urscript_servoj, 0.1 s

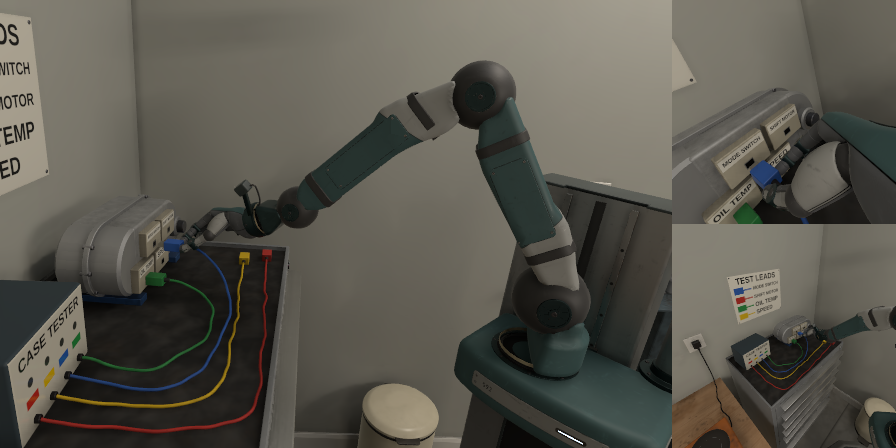R joints 61 23 113 -19 70, 409 -551 95, 80 -27 -54, -33 -94 -2, 6, tips 15 31 124, 15 61 125, 7 43 68. Torso joints 601. Base. Camera 785 216 448, -67 -66 -33, -72 69 9
servoj([1.0631, 0.3948, 1.9649, -0.3288, 1.2215])
rq_move(239)
set_thumb([0.015, 0.031, 0.124])
set_index([0.015, 0.061, 0.125])
set_middle([0.007, 0.043, 0.068])
set_torso([0.601])
set_base([0.000, 0.000, 0.0000])

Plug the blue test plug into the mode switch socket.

servoj([1.0602, 0.4086, 1.9437, -0.3220, 1.2230])
rq_move(255)
set_thumb([0.015, 0.036, 0.123])
set_index([0.016, 0.057, 0.124])
set_base([0.000, 0.000, 0.0002])
